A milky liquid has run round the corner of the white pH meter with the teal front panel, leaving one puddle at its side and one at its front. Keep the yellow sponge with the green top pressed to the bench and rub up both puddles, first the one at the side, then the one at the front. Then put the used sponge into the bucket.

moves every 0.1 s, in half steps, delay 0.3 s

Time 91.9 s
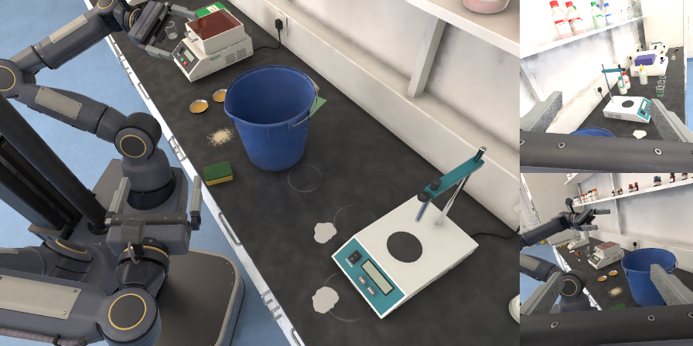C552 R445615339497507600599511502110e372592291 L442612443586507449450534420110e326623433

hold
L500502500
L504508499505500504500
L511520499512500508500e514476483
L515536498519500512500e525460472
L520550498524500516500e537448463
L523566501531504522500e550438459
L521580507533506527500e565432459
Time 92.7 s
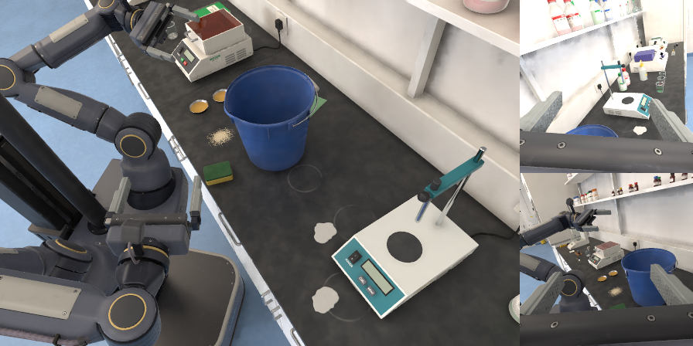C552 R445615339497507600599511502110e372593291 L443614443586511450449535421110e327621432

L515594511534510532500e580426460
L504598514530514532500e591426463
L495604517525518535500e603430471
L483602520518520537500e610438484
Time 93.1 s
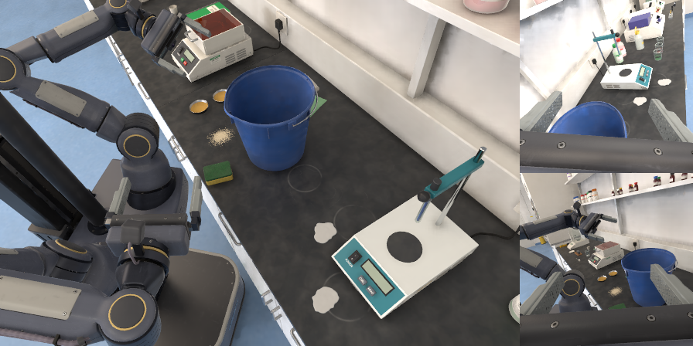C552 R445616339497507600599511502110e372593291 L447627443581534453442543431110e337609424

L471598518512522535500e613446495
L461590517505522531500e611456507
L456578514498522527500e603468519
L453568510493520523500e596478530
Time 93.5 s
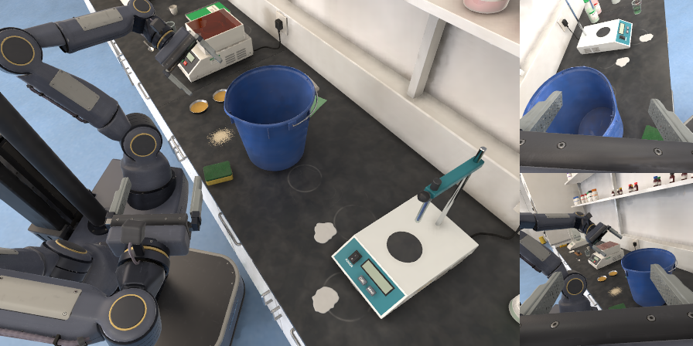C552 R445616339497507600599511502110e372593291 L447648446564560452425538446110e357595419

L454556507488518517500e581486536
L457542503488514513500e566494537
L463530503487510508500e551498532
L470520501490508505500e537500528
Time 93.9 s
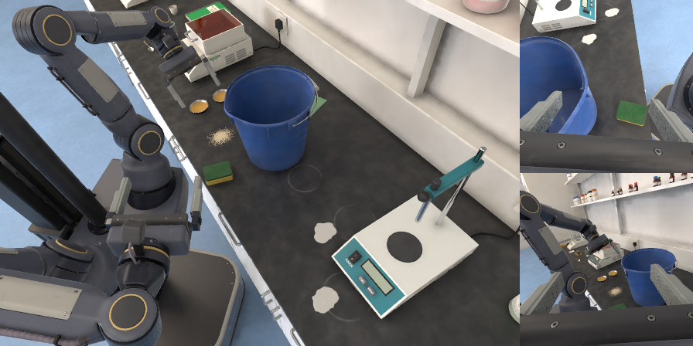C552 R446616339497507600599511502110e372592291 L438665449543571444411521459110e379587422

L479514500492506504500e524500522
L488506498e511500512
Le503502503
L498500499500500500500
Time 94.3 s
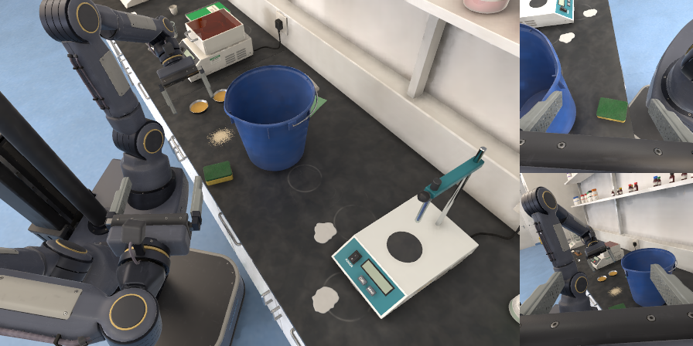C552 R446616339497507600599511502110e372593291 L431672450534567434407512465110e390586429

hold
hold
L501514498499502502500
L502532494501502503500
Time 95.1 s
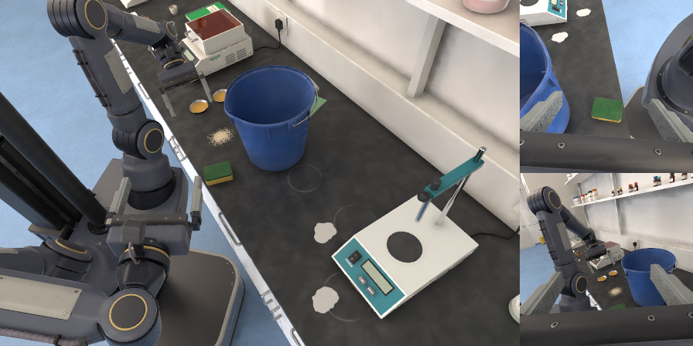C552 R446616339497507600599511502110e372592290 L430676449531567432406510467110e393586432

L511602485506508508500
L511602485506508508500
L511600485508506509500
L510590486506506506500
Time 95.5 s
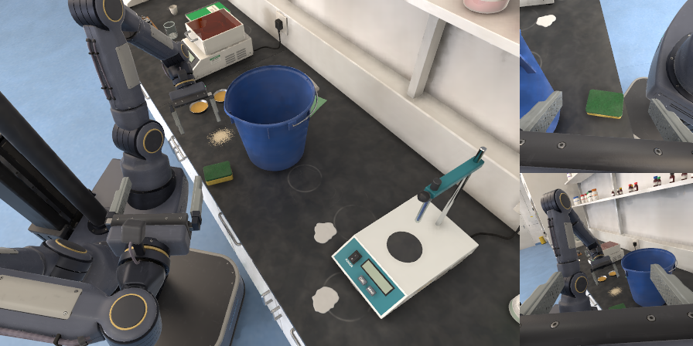C552 R446616339497507600599511502110e372592290 L432695446524570433404506472110e400589445

L505568489505504504500
L504546495503502503500
L501522496
L501506498502500501500
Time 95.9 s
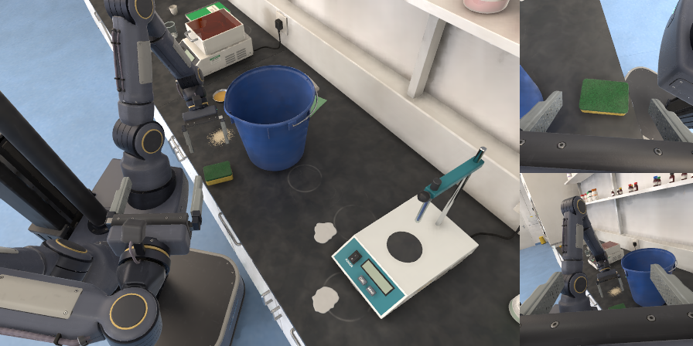C552 R446616339497507600599511502110e372592290 L435716443516574435403501477110e412598462

L498498499
hold
hold
hold
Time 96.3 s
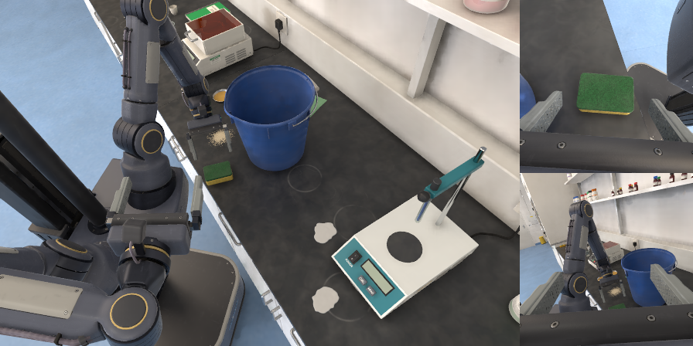C552 R446616339497507600599511502110e372592290 L436722442514575435402500478110e416602466

hold
hold
L498498499
hold
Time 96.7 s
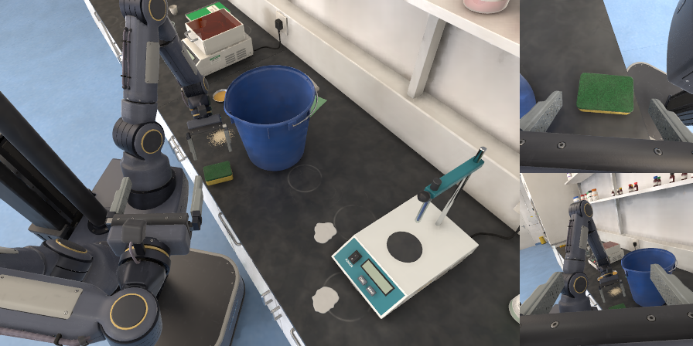C552 R446616339497507600599511502110e372592290 L436722442514575436402500478110e416602466

hold
L497510495
L500522487
L502534480
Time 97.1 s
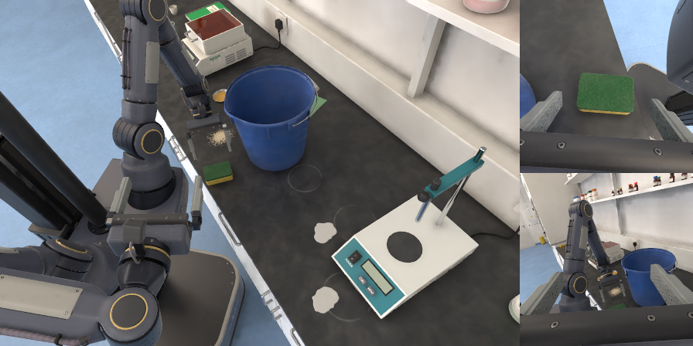C552 R446616339497507600599511502110e372592290 L436722442514575436402500478110e416602466

L503542476e521534534
L504548474e522542538
L504546474e524542537
L503538478502500501500e522536530
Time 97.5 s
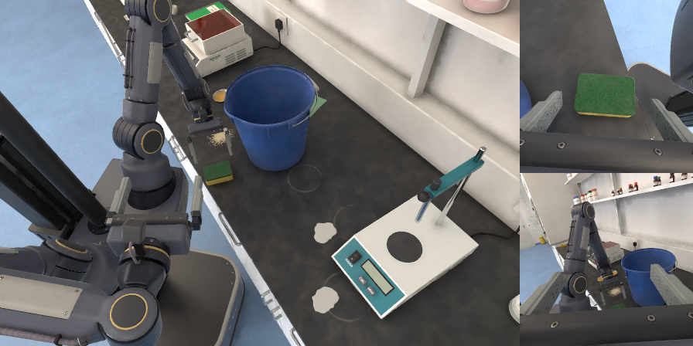C552 R446616339497507600599511502110e372592290 L436726440514575436402500478110e418605469

L501528484
L500516492
hold
hold
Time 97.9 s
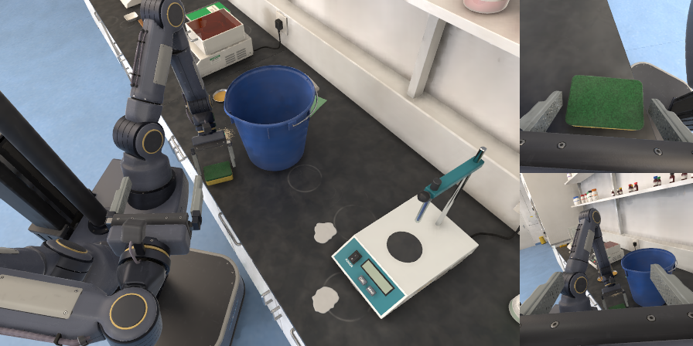C552 R446615339497507600599511502110e372592291 L437735435514575436402499478110e423613476

L498498499500500500466
hold
hold
hold
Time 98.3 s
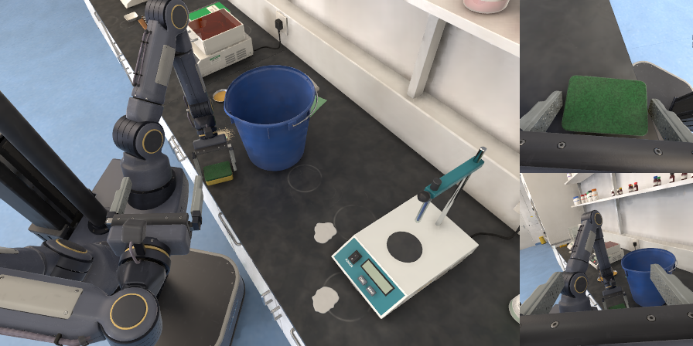C552 R446616339497507600599511502110e372592290 L437738434514576436402499478110e424615478

hold
hold
hold
hold
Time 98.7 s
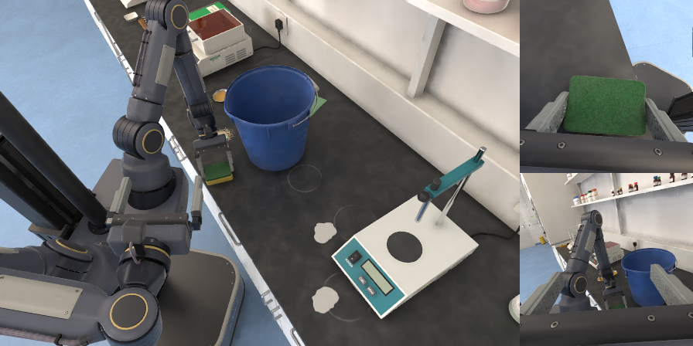C552 R446616339497507600599511502110e372592290 L437738434514576436402499478085e424615478

L504486493
L511472485
L517456472508494500500
L518450462515486505500
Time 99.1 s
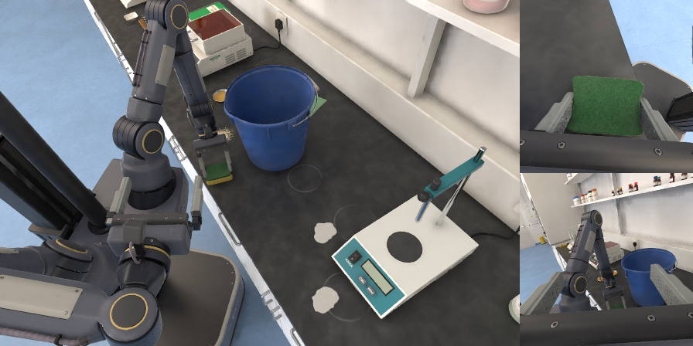C552 R446616339497507600599511502110e372592291 L437737434514576436402499478077e424615478

L516456457521480507500
L514464456525476508500
L526468449523474507500
L544470440519472506500
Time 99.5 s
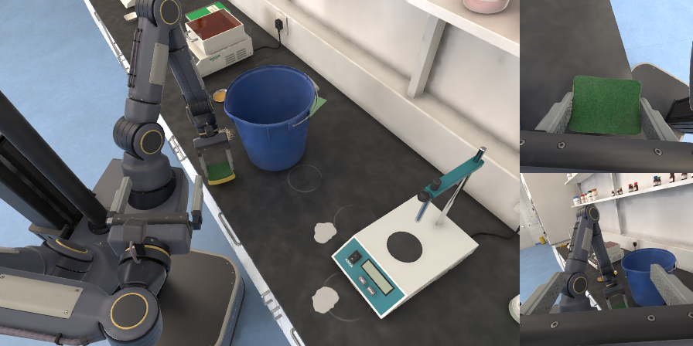C552 R446616339497507600599511502110e372592291 L441730429515579441403499474077e421606469

L561472431512470502500
L573474428506470500500
L578476430501472498500
L585476430497476497500
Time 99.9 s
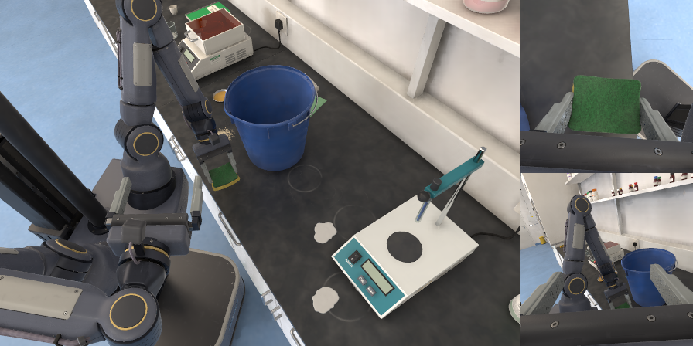C552 R446616339497507600599511502110e372592290 L447723418520588458410500457077e416597457

L584478432495476494500
L586478432494478494500
L588480431492476493500
L590482432492476493500e555518471
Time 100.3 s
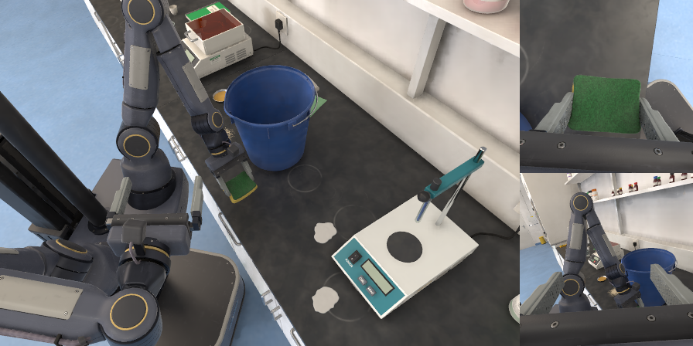C552 R446616339497507600599511502110e372592291 L463719404528589465420501440077e423596450

L590488434494474492500
L587492435494474492500
L587502437493472489500
L586514439491468489500
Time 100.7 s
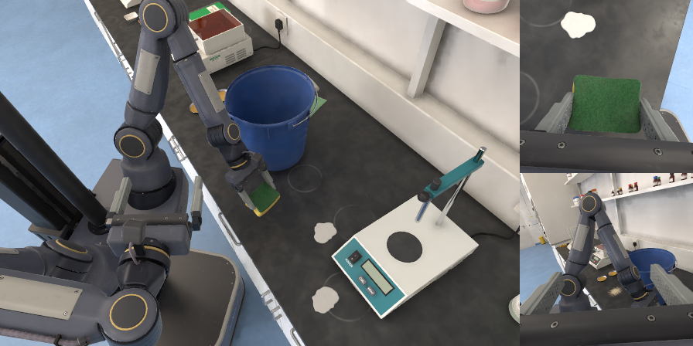C552 R446616339497507600599511502110e372592291 L481716390537586466432501427077e434600445

L574534450492466487500
L562550463493464487500
L546560472493468487500
L538564478495472488500
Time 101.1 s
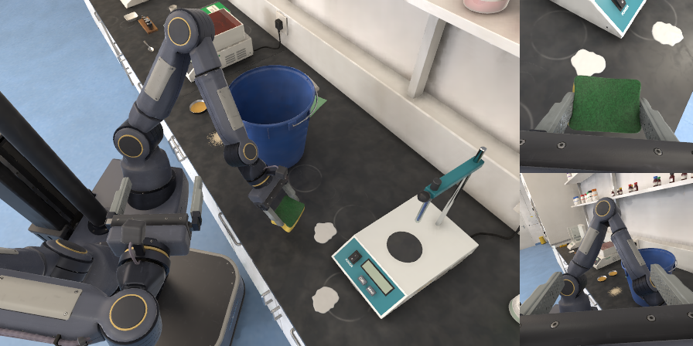C552 R446616339497507600599511502110e372592291 L499717377549583471448501415077e449608439

L528558484497482491500
L519552485497490495500
L514540490499496497500
L509532492
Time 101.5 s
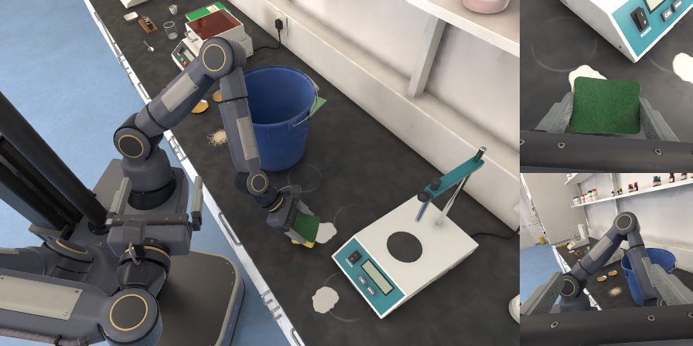C552 R446616339497507600599511502110e372592291 L510728370561577481469501405077e465625432

L506518495
L500508500
hold
hold
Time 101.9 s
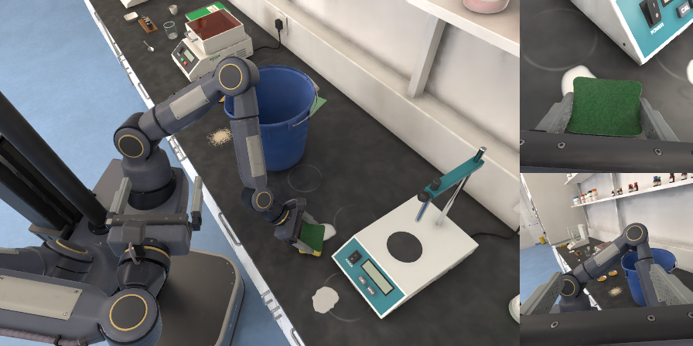C552 R446616339497507600599511502110e372592291 L514737367563576483474501403077e471634428

L501502503
R497498501 L512502508
L528502517
L546502529
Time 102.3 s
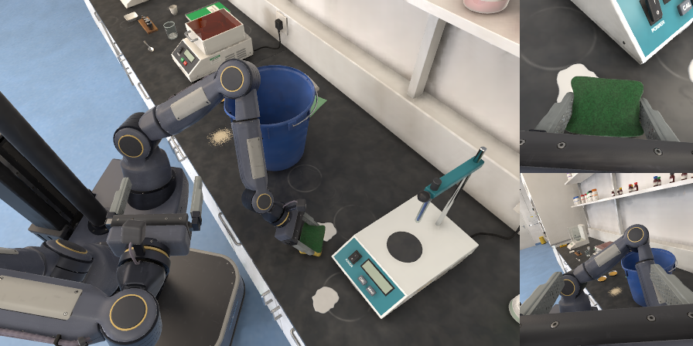C552 R446616338497507600599511502110e372592291 L514738367564575483474501403078e471635428

L554502536
L558502541500498500500
L558502543
L540502548
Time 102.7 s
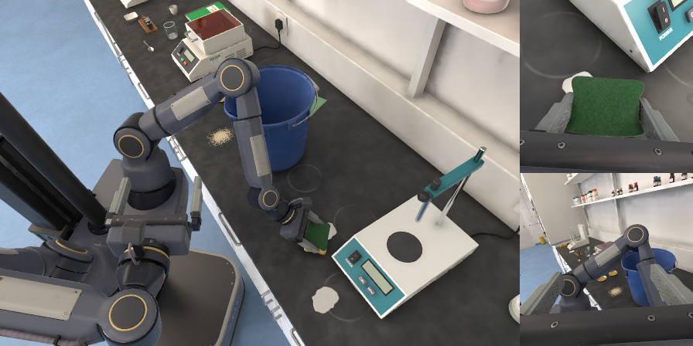C552 R446615338497507600599511502110e372592291 L519738369563575483473500404078e471635430

L516502549
L479502527
L453502498
L436504478
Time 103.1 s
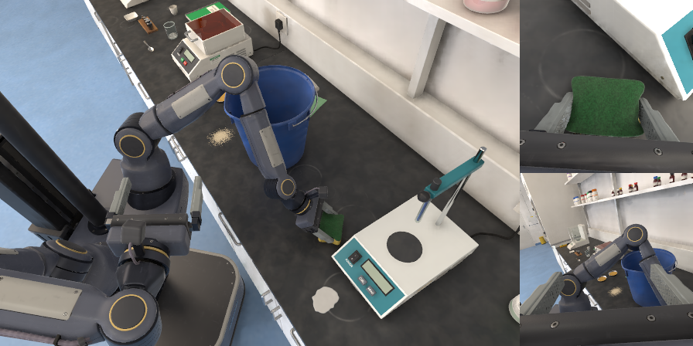C552 R446615338497507600599511502110e372592291 L530738377563575483474500403078e471635434

L433504467
L432502464
L433504465
L432504462
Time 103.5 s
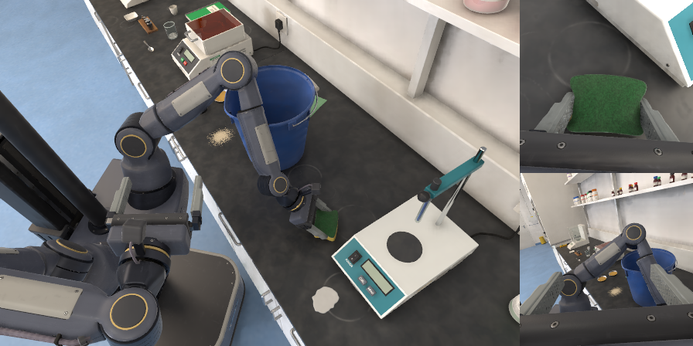C552 R446615339497507600599511502110e372592291 L523738378564575483475500403077e470635437

L433504465
L442504470
L453504477
L469502486
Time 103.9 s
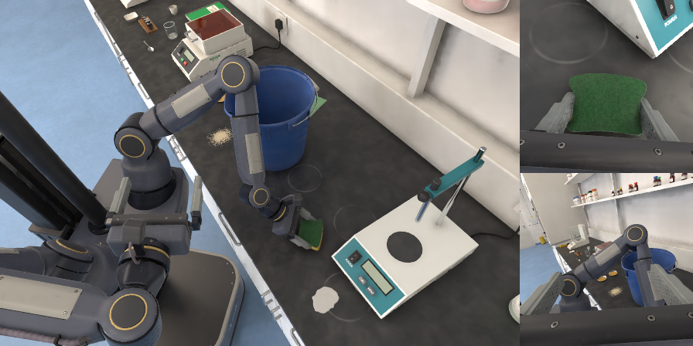C552 R446615339497507600599511502110e372592291 L511738371564575484475501403077e471636432

hold
hold
hold
L490504493
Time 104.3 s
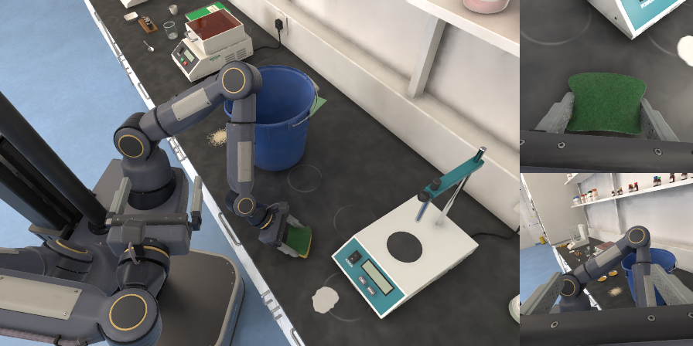C552 R446615339497507600599511502110e372592291 L503738366564575484475501403077e472637428

L479504479499502504500
L474502463
L477502445
L494504437
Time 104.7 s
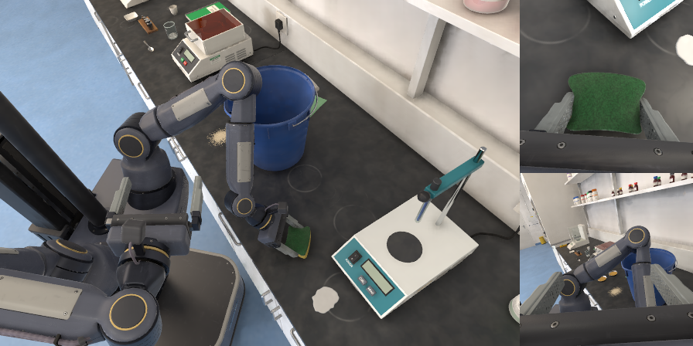C552 R446615339497507600599511502110e372592291 L502739366564575484475501403077e472637427

L516502436
L530502438
L539502437
L540502439
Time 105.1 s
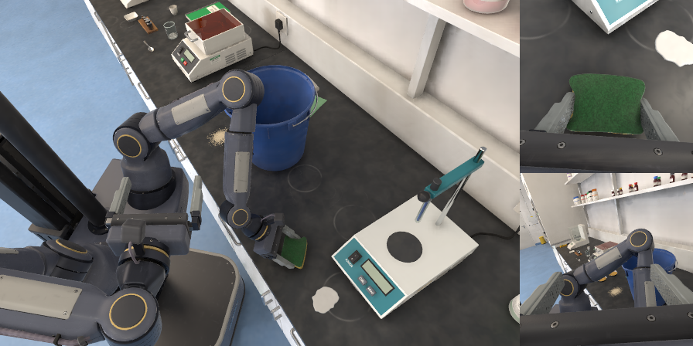C552 R446615339497507600599511502110e372592291 L500739356563575483474500403078e473638419

L540502439
L538502438
L539502437
L538502438
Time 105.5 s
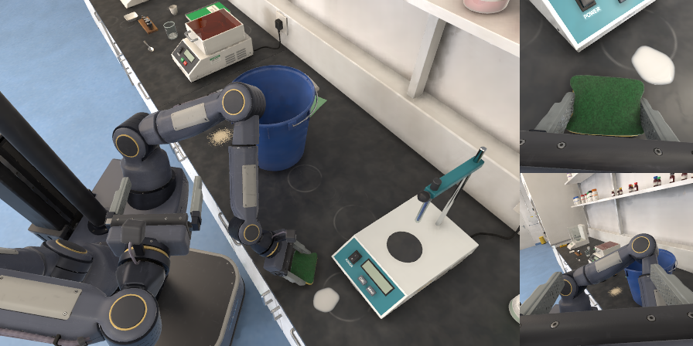C552 R446615339497507600599511502110e372592291 L507739344563576484474500403078e473641411

L538502438
L534502437497502501500
L533502435
L515500446
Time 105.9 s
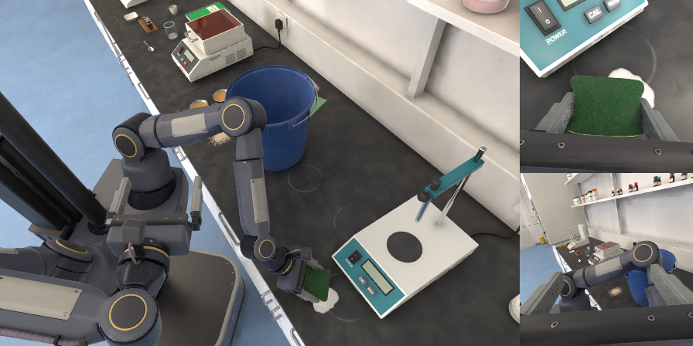C552 R446615338497507600599511502110e372592291 L515739332563576484475500403078e473645402

L483502467
L461502498
L454502532
L458502556
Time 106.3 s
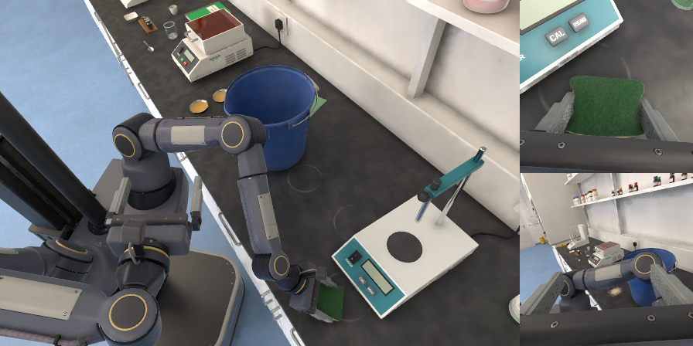C552 R446615338497507600599511502110e372592291 L521739320563576484475500403078e472650394

L460502567
L461504565
L460504567
L463504564
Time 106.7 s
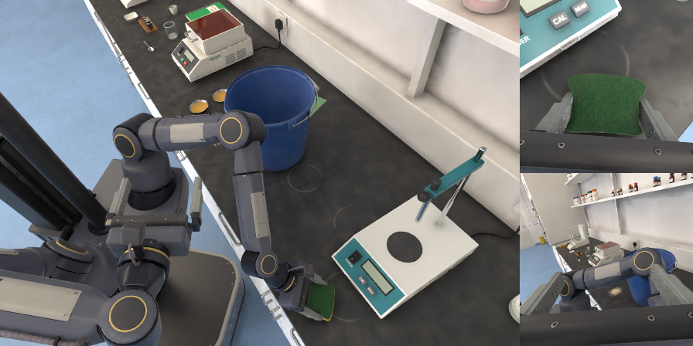C552 R446615338497507600599511502110e372592291 L514739324563576482474499403077e472647397

L471504554
L480504538
L489504522
hold
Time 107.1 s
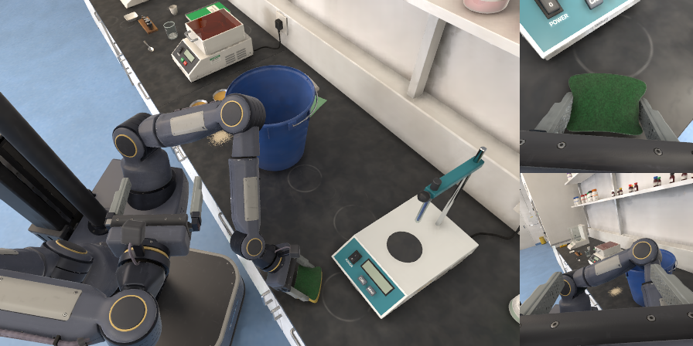C552 R446615338497507600599511502110e372592291 L507739336563576482474499404077e473642405

hold
hold
L497486510
L496466513
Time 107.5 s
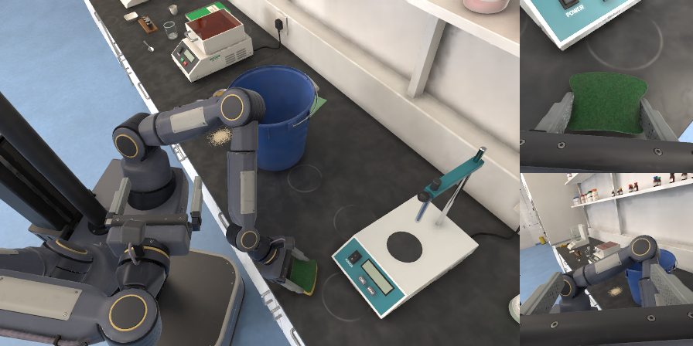C552 R446615338497507600599511502110e372592291 L505739340563576482474499404077e473641408

L496436520502498501500
L496414528
L494404546499494502500
L493406563499490502500
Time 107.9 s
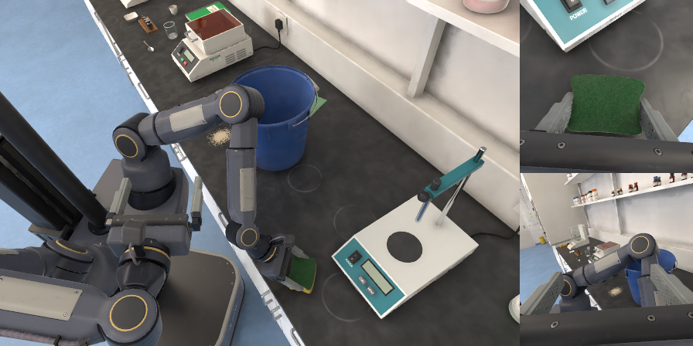C552 R446615338497507600599511502110e372592291 L504735342563576482474499403077e471635411

L493410575501488504500
L493416577501486504500
L492418579501486503500
L492416581501486503500
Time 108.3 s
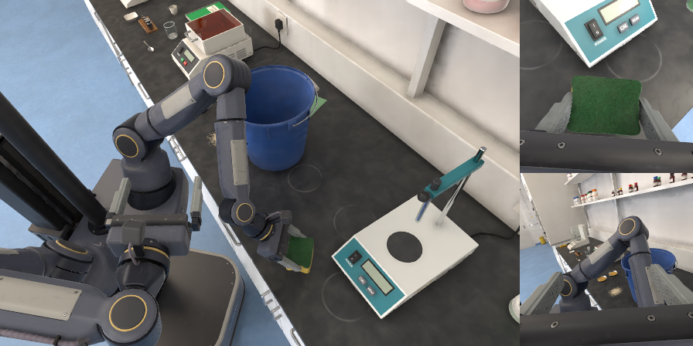C552 R446615338497507600599511502110e372592291 L503718350563576485478499402077e465623419

L492416581501486503500
L492418581499486504500e419452565
L492418581501486504500
L492418581501486503500
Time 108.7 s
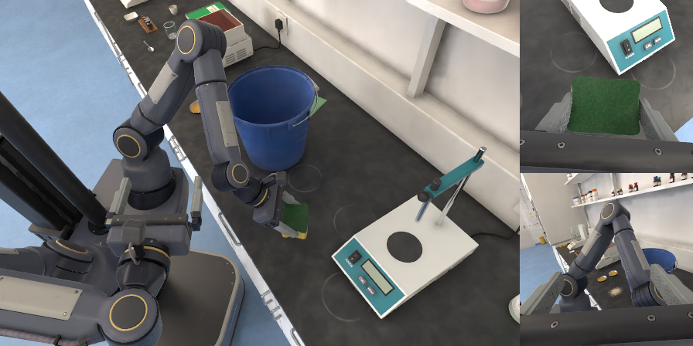C552 R446615338497507600599511502110e372592291 L502700366562578491487499401077e451609433

L492418581501486503500
L491420583501486503500
L491428589501484504500
L491434596499484504500
